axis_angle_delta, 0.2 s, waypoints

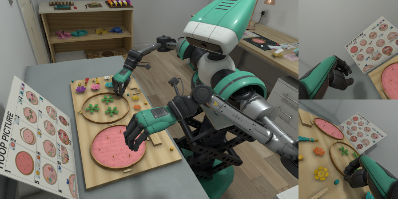R 501 -149 854, 16 15 -98, 71 67 22, 0, tips 15 41 123, 24 53 125, 5 54 125, -10 40 60, -21 40 54. L 512 347 1056, 40 5 -92, -91 -12 -40, 12, tips 15 -33 125, 21 -60 125, 4 -60 126, -12 -61 122, -28 -63 109. Base. Camera 583 724 1504, -21 -76 -61, -97 22 6

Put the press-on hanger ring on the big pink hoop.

right position: 0.0 0.0 1.1; gripper: 0.0; thumb: 0.6 3.6 -2.2; index: -0.5 -1.9 -1.0; middle: 0.0 -1.9 -1.2; ring: 0.0 0.1 -0.3; little: 0.0 0.1 -0.2
left position: 0.0 0.0 0.0; gripper: 1.2; thumb: 0.0 0.0 0.0; index: 0.0 0.0 0.0; middle: 0.0 0.0 0.0; ring: 0.0 0.0 0.0; little: 0.0 0.0 0.0
base: 0.0 0.0 0.0
